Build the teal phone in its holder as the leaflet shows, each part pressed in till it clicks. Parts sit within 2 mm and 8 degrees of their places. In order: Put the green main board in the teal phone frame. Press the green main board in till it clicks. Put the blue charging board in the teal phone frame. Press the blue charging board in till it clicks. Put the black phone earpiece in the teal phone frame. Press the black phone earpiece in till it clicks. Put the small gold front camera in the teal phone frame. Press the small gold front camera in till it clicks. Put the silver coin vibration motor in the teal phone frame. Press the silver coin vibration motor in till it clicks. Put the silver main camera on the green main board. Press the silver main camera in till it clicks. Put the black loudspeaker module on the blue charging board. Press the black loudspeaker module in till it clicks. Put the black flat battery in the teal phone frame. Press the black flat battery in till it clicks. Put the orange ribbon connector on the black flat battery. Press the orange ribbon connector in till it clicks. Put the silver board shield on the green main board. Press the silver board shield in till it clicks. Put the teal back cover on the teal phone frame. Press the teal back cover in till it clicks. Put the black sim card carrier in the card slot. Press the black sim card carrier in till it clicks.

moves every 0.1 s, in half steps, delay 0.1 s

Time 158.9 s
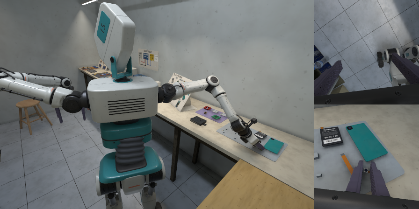C525 R665661439576564510513501401018e583572483 L359638466500600500595500531128e327550401

hold
R500500500500500500497
R500500500
R500500500500500500497
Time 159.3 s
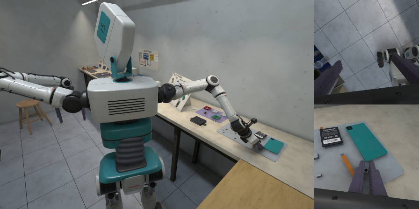C525 R665661439576564510512501401012e583572483 L359638466500600500595500531128e327550401

hold
hold
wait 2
R500480500
R500456500
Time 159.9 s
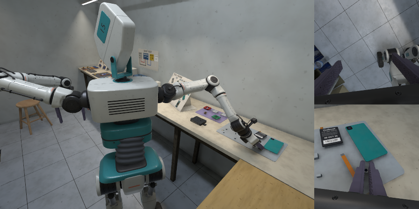C525 R665659439576564510512501401011e583571484 L359638466500600500595500531128e327550401

R498428501
R499408503
R501400502e477464530
R498400505
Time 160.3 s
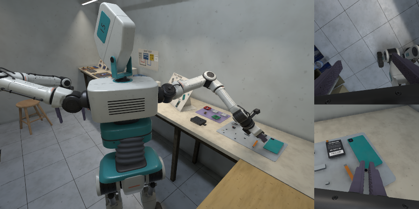C525 R665640439576564510512500401011e578565491 L359638466500600500595500531128e327550401

R490408525
R484414544
R479420556499502498500
R474424560
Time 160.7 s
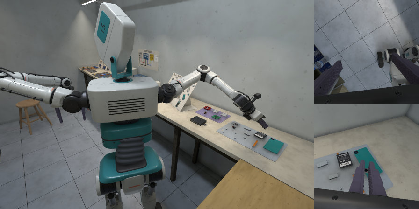C525 R661620447576564509511500401011e569556501 L359638466500600500595500531128e327550401

R472428564
R473428565500502500500
R473430567
R472432568499502503500
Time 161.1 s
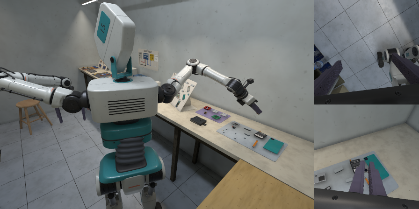C525 R655604462577563508510500401011e553549511 L359638466500600500595500531128e327550401

R470434569e424476532
R471436571500502500500e425482529
R470440573
R469442576500502500500
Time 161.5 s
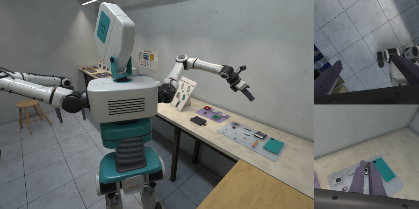C525 R648590478577564506508500400011e536545518 L359638466500600500595500531128e327549401

R468444579
R469448576500502500500
R475460557
R485474537
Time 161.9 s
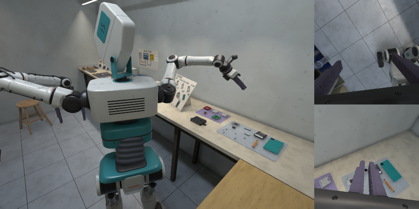C525 R642578493577564504506499400011e523547523 L359638466500600500595500531128e327550401

R494488519
hold
hold
hold
B501500503
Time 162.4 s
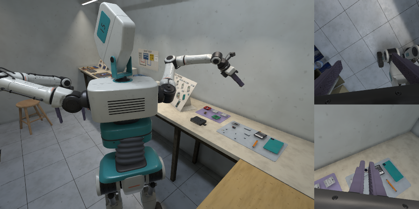C525 R641577496577564505507499400011e522548523 L359638466500600500595500531128e327550401

B504500511
B508500523
R497500504 B513500535
B517501546
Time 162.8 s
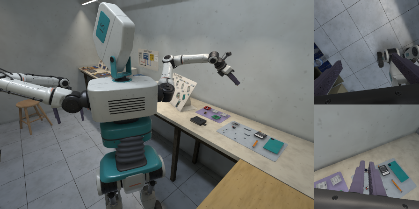C525 R635577511576564510513500401011e514548530 L355638462500600500593500537128e328550395

R497500504 L499500498 B520501555
B522501562
B524502568
R499500503 B525502572
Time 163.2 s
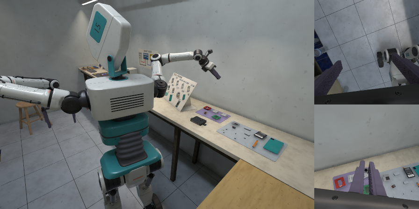C525 R610577552573564524532500405011e488548548 L346638451500600500584500554128e331550379

B526502575
B526502575
B526502572
B524501568
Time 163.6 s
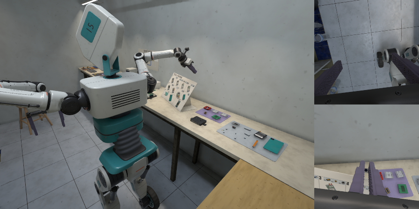C525 R571577594566564540553499415011e453548562 L337638434500600500570500572128e340550362

B522501562
R504500498 B519501555
B516501545
B512500535
